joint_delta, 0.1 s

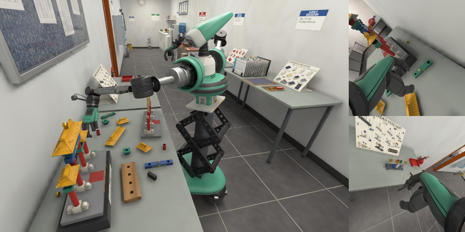R joints -6 121 22 112 102 -53 33, 498 -298 350, 0 0 -100, 100 8 0, 41, tips 15 19 124, 24 75 125, 6 75 125, -10 40 66, -21 39 59. L joints 102 81 -112 78 64 -95 123, 380 649 121, 0 -1 -100, 56 -83 1, 42, tips 15 -18 124, 24 -76 126, 6 -76 126, -10 -40 66, -21 -39 59. Torso joints 264. Base. Camera -398 1052 672, 45 -74 -50, -85 -53 3

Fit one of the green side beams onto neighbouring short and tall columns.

R498501500499500501500499t500500500i500499500r500500499l499500499 L450439491341548548493501t500500500i500500500r500500500l500500500 B500500500
